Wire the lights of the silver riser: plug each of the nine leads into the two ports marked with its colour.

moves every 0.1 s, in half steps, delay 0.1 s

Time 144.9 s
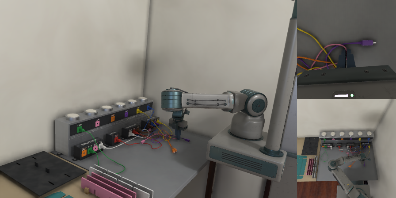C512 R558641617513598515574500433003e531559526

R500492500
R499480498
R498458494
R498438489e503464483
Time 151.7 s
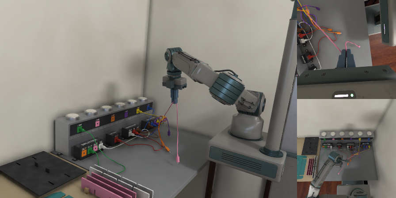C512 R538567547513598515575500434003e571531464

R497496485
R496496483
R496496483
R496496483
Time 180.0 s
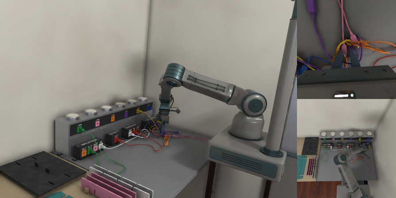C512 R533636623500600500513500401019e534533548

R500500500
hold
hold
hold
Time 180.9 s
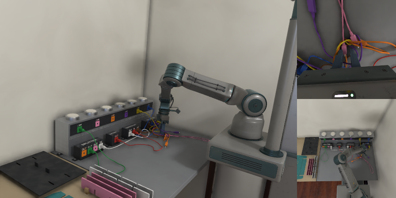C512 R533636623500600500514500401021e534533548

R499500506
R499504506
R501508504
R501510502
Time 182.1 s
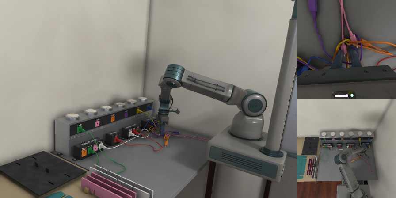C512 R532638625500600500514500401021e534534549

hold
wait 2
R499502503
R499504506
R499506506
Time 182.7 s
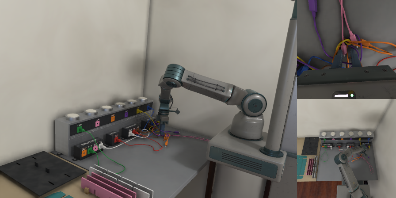C512 R532638625500600500514500401021e534534549

R498508504
R498508504
R499508503
R499506503
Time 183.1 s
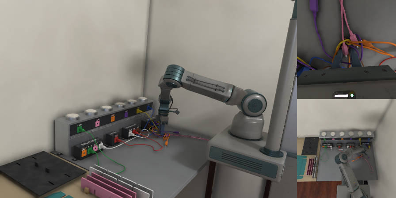C512 R532639626500600500513500401022e534535551

R498506501
R498504501
hold
hold
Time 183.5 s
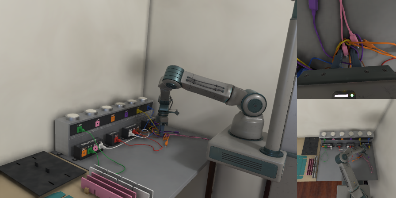C512 R532640626500600500514500401021e534536551

hold
R500500500500500500490
hold
hold
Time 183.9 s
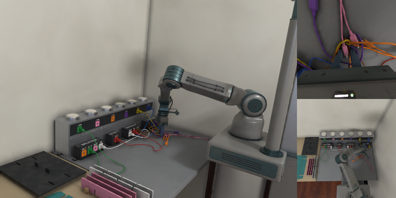C512 R532640626500600500514500401020e534536551

R500500500500500500495
hold
hold
R500500500500500500494
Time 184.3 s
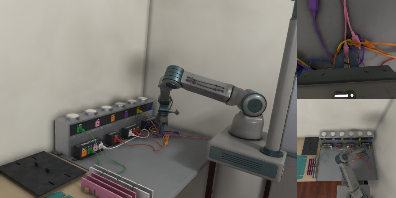C512 R532640626500600500514500401013e534536551

R500500500500500500494
hold
hold
hold
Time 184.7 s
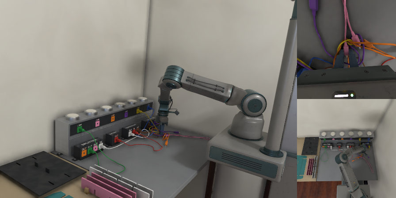C512 R532640626500600500514500401012e534536551

R502496499
R503492501
R503486501
R506484501
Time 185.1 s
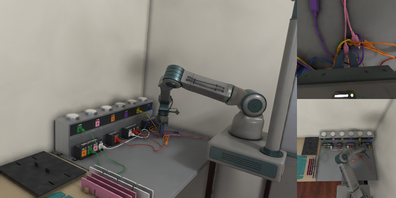C512 R532639626500600500514500401012e534535551

R508480502
R510480500
R511478502
R511476502
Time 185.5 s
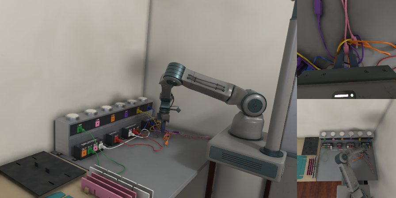C512 R534635626500600500513500401012e535532551

R508474502
R506476501e503488493
R503480501e501494494
R503486501
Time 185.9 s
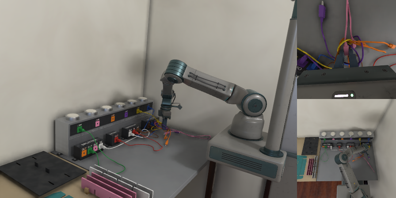C512 R535630627500600500514500401012e536529550

R503492501
hold
hold
R500500500500498500500
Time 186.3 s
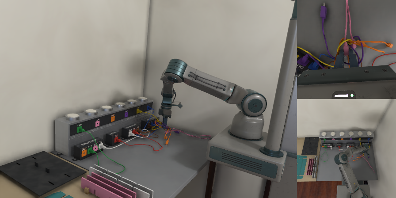C512 R536628627500600500514500401012e536528549

R502494499499492503500
R506488498499482506500
R511478498498466508500
R514470495498450511500
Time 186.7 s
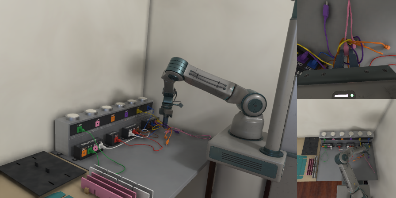C512 R537627626498600499523500403012e537526550

R515464494495442513500e523452520
R517462493492440513500e524456525
R517462493492438513500e526458528
R517462493491438511500e526460528
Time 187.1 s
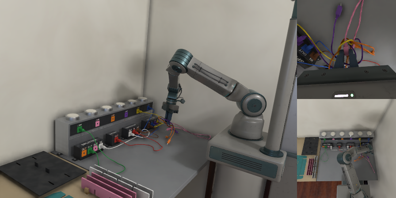C512 R540620625490599492561500420012e542516554

R522464493491442508500e524466525
R523466492492446506500e522470519
R525470490493450504500e521474513
R527470489495452503500
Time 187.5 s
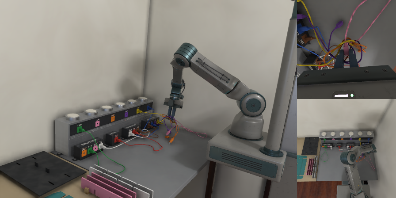C512 R544612623490598482588500452012e547509559

R528470488496454501500
R530470487496456501500
R530470487494456502500
R530468484493454500500
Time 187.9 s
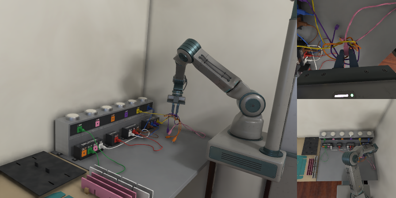C512 R550607622495597477598500482012e551503561

R531466481492454498500e512480497
R531464474490456500500e511482495
R528466469490466500500
R525470469490476500500
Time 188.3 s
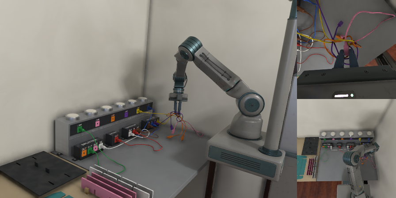C512 R554603623503597475599500511012e553500561

R520474469490484500500
hold
hold
hold
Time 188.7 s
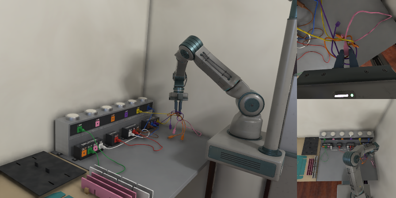C512 R554602623505597476599499517012e554499560

hold
hold
R510484486
hold
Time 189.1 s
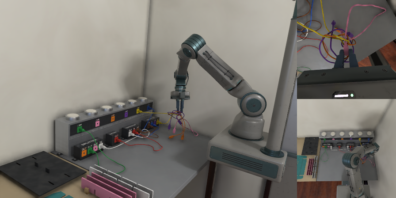C512 R557599618506596472598500520012e555498560

hold
R502498499
hold
hold
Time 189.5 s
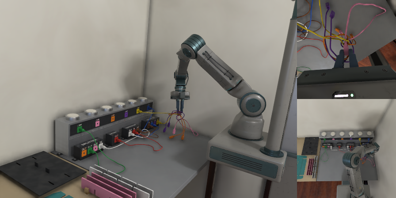C512 R557599618506596471598500520012e555498560

hold
hold
R499500498
hold
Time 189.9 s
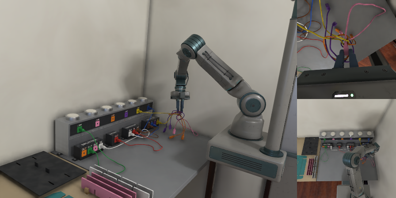C512 R557599619506596471598500519012e555498560

R498500501500502500500
R498504504
R494508509500506500500
R491512511501510502500
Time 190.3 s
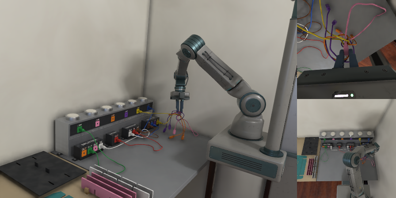C512 R556600619505596471598500518012e554498560

R487516513501510502500
R487518513503510501500
R488518515502512499500
R488516515503512501500
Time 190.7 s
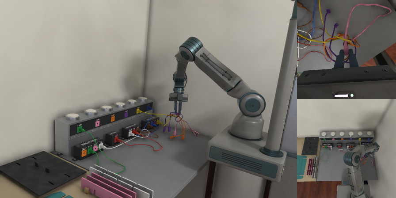C512 R554604622503596472599500510012e553501563

R491512511501508502500
R493508507500506500500
hold
hold
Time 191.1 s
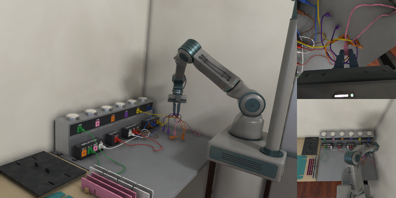C512 R552606624501596472600500504012e552504565

hold
hold
hold
hold
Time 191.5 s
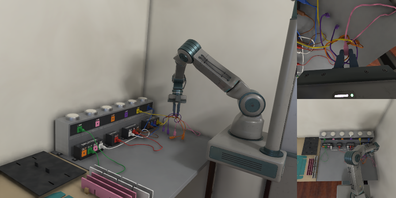C512 R552606624501596472600500504012e552504565

hold
R498498501501502502500
R497496502503504501500
R495492503503506501500
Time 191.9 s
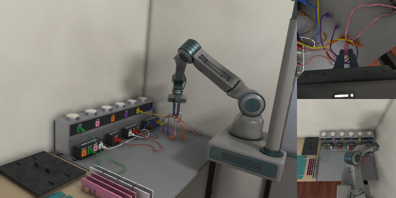C512 R552606624500596473600500503012e552504565

R495490503503508501500
R496488505503510501500
R496488505504510499500
R493490504504508499500
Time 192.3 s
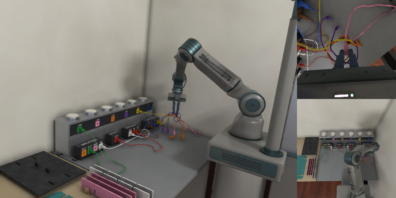C512 R551604625499597475600500497012e552503564

R493490504503508501500
R494490506503510501500e497502492
R494488506503510501500
R495490503503510498500
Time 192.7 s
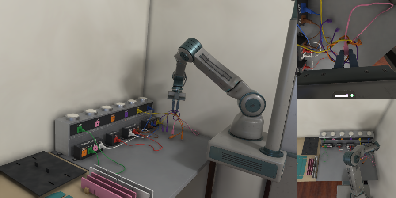C512 R549602626497597478600500490012e552502562

R495490503504510499500
R495490503504508499500
R494488506503508501500
R494490506502510499500
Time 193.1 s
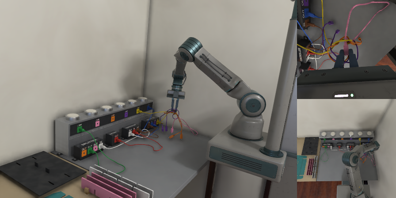C512 R548600627497598481599500484012e552502560

R494490506502510499500
R495490503504510499500
R495490503504510499500
R495490503504508499500
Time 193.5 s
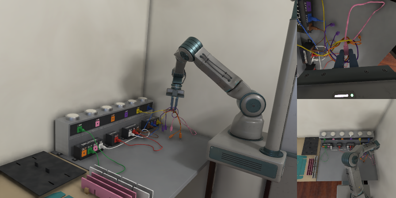C512 R547598628496598483597500477012e552501559

R494490506502508499500
R496488505502508499500
R496490505503508501500
R495490503503506501500
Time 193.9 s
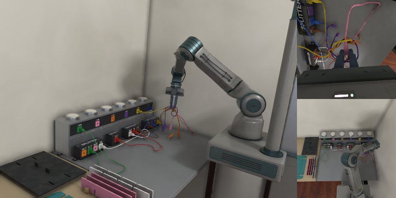C512 R546595629496599485596500471012e552501558

R495490503502506499500
R495488503502506499500
R495488503502506499500
R497488502
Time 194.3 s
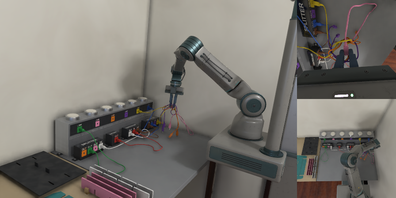C512 R545593630495599487594500467012e552500557

R496490505500504500500
R496490505500504500500
R495488503502506499500
R497488502
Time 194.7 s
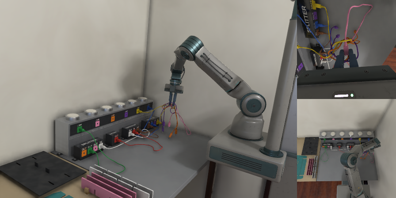C512 R544591631495599488593500464012e552500557

R497488502500504500500e497502495
R496490505500506500500
R495490503502506499500
R495490503503504501500
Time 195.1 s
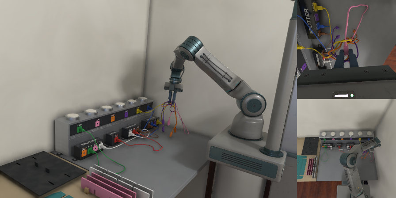C512 R543589631495599488592500460012e552500556

R497488502503504501500
R496488505500504500500
R495488503500504500500
R495490503502506499500
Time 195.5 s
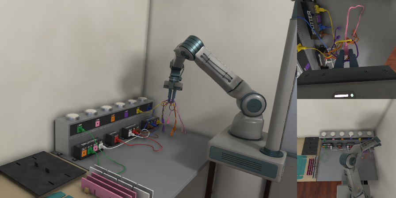C512 R542587632495599490590500457012e552500555

R497490502
R497488502500504500500
R496488505500504500500
R496488505502504499500
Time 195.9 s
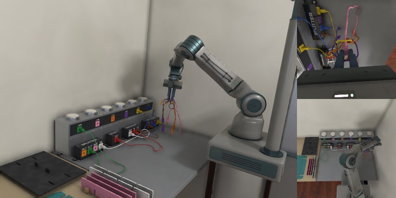C512 R541584633495599490589500454012e552499555

R497490502502504499500
R498488501
R498488501500502500500
R498488501
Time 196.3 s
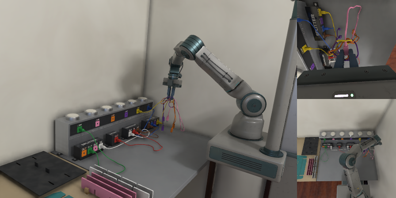C512 R541582633495600491588500452012e552499554

R498488501
R498486501
R500486500
R500488500
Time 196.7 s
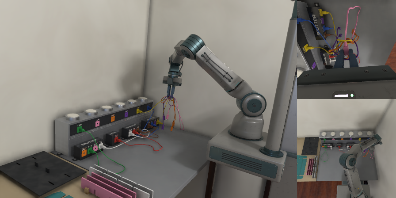C512 R540580634495600491588500452012e553498554

R500488500
R501488502
R501488502
R498488501
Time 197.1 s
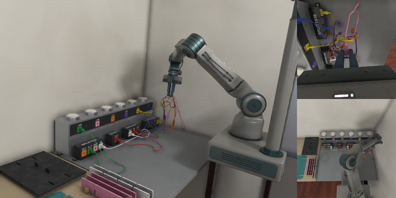C512 R540577634495600492588500452012e554497554

R498488501e498502497
R500486500
R500488500
R498488501
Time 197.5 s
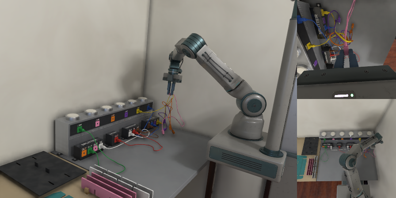C512 R540575634495600491588500452012e554497554

R498488501
R500486500
R500488500
R500488500
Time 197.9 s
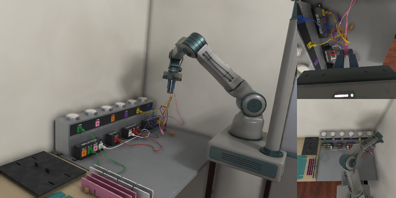C512 R540572634495600491588500452012e554496554

R500488500
R501486502
R501490502
R498492501
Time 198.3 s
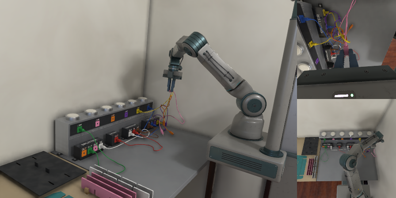C512 R540570634495600491588500452012e555495553

hold
hold
hold
hold
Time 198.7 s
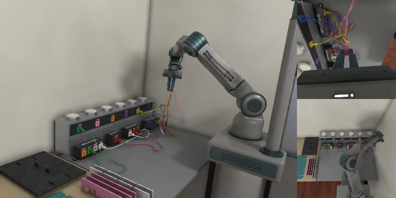C512 R539569634495600491588500452012e555495554

R502498499
hold
hold
hold
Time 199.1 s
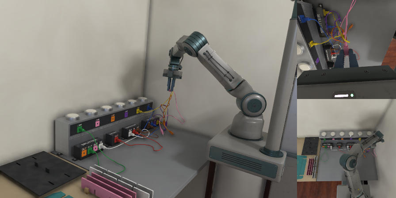C512 R540569634495600491588500452012e555495554

R502506496500504500500
R504514492500510500500
R510528486500518500500
R514540481500526500500
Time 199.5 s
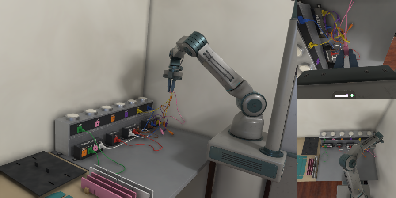C512 R540571633495599492585500447012e555495553

R513548477500530500500e483516478
R513550477500530500500
R513552477502532499500
R513552477501534497500
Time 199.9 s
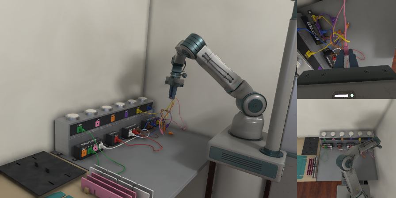C512 R543581628493599493572500431012e552498549

R511554478501534497500
R507556481502534496500
R503556483504536495500e473536477
R500556483503538493500e470544477
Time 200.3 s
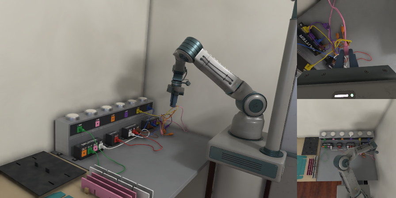C512 R545593624494600496552500415012e549502544

R500556483503540493500e471544479
R500556486503538493500e473544482
R498556487501536494500e475544485
R497556488501532494500e479544490
